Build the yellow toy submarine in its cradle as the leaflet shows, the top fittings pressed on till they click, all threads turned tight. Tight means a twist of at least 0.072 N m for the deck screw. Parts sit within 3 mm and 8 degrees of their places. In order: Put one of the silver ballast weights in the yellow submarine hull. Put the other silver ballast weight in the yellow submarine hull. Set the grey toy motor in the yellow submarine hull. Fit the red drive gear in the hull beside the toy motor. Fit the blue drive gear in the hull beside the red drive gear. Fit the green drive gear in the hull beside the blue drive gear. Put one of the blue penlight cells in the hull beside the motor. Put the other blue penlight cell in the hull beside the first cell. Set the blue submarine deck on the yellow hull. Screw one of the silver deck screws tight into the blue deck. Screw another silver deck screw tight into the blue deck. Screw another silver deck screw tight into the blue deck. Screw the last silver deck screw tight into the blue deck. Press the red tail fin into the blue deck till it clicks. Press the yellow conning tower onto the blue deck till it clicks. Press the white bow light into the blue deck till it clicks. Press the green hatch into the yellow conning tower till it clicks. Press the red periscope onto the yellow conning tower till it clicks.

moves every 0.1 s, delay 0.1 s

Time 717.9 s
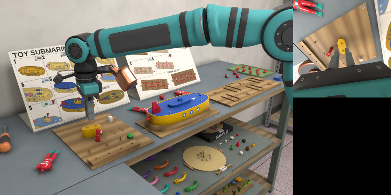C522 R453599450500600500455500589020

hold
R501505500500500501520
R501512500
R501518500
R501519500
R501518500
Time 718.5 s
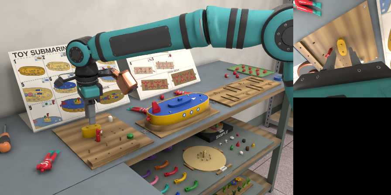C522 R453603450500600500455500589040

R502517500
R501516500
R501514501
R501511500
R501507500
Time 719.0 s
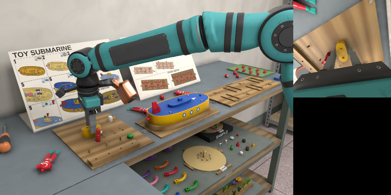C522 R453611450500600500455500589040

R501502500
hold
hold
R501498500500500500460
hold
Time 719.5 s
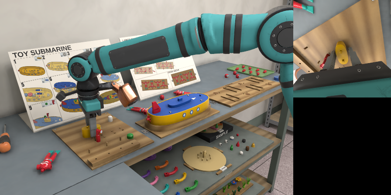C522 R453613450500600500455499589040

hold
hold
hold
R501494500
R502488501
R503479501499500500500
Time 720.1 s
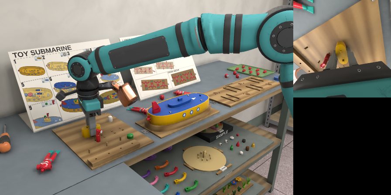C522 R453613450500600500455500589029

R507472503
R518464507499498500500
R530460513498497500500
R543463519497496500500
R550470522497496500500
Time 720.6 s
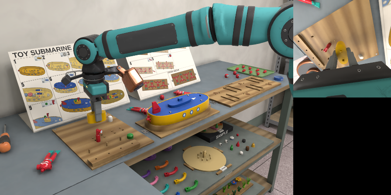C522 R460599453500600498453501588029

R555478524497495500500
R557482524497495499500
R558486525497495499500
R558488526497495499500
R558491526497495500500
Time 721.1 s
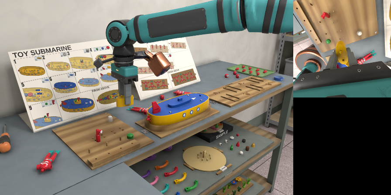C522 R484590464500600493446506584029

R558492525497494500500
R558494525497495500500
R558496525498495499500
R558497525498495500500
R557499525498495500500
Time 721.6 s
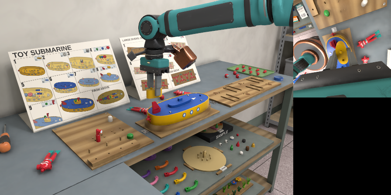C522 R510588476501599488440510579029

R553502523498496500500
R546504520
R534505514499499499500
R523506509
R512505505
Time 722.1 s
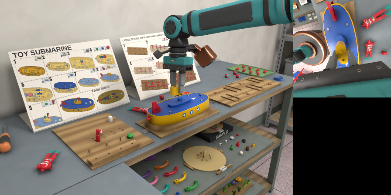C522 R530590485501599485436512576029

R506504502
hold
hold
R501499499
hold
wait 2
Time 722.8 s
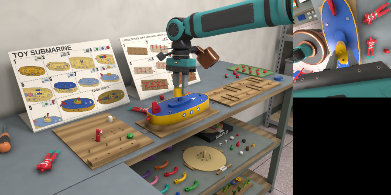C522 R532591487502599485436512576029

R500499499
R499499498
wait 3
R501501499
R501504499
R501505499
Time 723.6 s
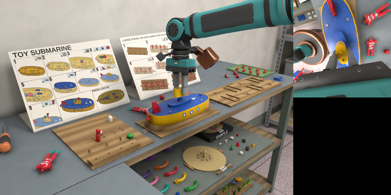C522 R532592486502599485436512576029

R500504499
R500502498
hold
R501500497
R500499497501499500500
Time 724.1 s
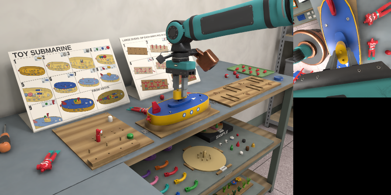C522 R532594486502599485436512576029

R500499496502499501500
R500499497504500501500
R501500497506500501500
R501500498508500501500
R501501499509500501500
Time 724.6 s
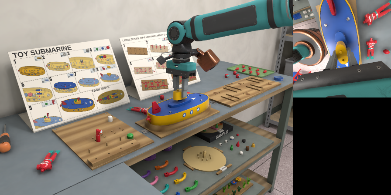C522 R532594485501600491435507576029

R500501499508500501500
R500503499
R500506500
hold
R501503499
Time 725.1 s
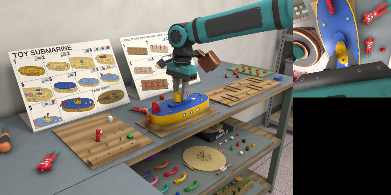C522 R532596485500600500435500576029

R501500499
hold
hold
R500502499
R500504499
R500507499
R501509499
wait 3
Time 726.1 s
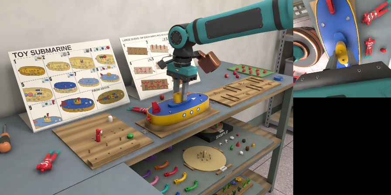C522 R532596485499600500435499576029

R500510499
R500511499
R500513499
R500514499
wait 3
R501506499
R501499499
R501497499
hold
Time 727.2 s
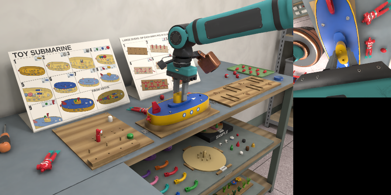C522 R532596485500600500435500576029

hold
hold
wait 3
R500497499500500500510
R500497499500500500507
hold
